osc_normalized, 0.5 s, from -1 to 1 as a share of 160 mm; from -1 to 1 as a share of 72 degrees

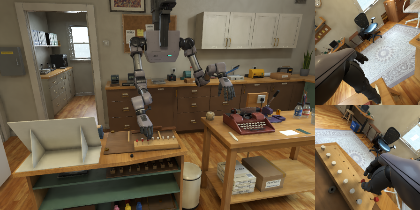R 631 -215 942, 0 0 -100, 94 33 0, 18, tips 15 31 124, 22 63 125, 5 63 126, -11 40 66, -27 38 59. L 488 350 1126, 0 0 -100, -100 0 0, 96, tips 15 12 123, 26 -105 124, 5 -106 125, -16 -106 122, -40 -102 103. Base. Camera 1685 -349 1478, -94 17 -30, 18 98 -1

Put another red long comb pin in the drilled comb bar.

[0.002, 0.005, -0.092, 0.000, 0.000, 0.000, 1.00, 0.001, 0.047, -0.001, -0.001, -0.050, 0.001, 0.000, -0.065, 0.001, 0.000, 0.000, 0.000, 0.000, 0.000, 0.000, 0.000, 0.000, 0.000, 0.000, 0.000, 0.000, -1.00, 0.000, 0.000, 0.000, 0.000, 0.000, 0.000, 0.000, 0.000, 0.000, 0.000, 0.000, 0.000, 0.000, 0.000, 0.000, 0.000, 0.000, 0.000]
